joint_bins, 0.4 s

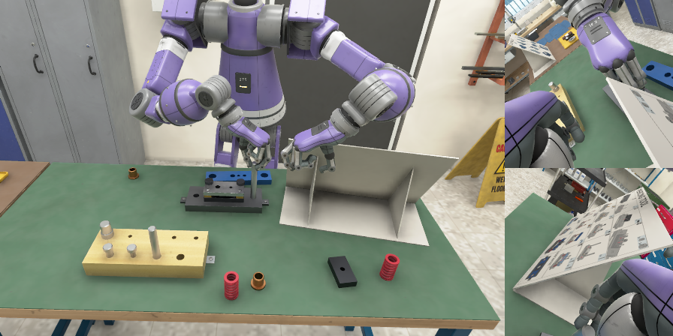R joints 55 14 -54 108 57 -80 -16, 361 101 139, 2 2 -100, 8 100 2, 8, tips 16 33 124, 24 56 125, 7 56 125, -10 43 56. L joints 67 55 -45 89 101 -85 -58, 459 240 199, 0 0 -100, -9 100 0, 35, tips 15 -13 110, 15 -81 111, 7 -44 75, -10 -41 66. Torso joints 517. Base. Camera 1127 222 632, -83 -14 -55, -18 98 3

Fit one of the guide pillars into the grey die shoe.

127 129 128 127 127 129 127 0 128 121 131 129 131 129 128 132 130 128 128 128 128 128 128 128 128 128 128 93 128 128 128 128 128 128 128 128 128 128 128 128 128 128 128 128
